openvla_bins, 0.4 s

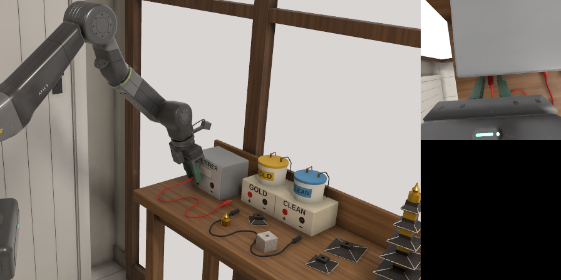R -52 112 1647, 21 83 52, 62 29 -72, 28. Camera 702, 5 -94 -33

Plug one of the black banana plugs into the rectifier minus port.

139 116 95 128 123 126 65
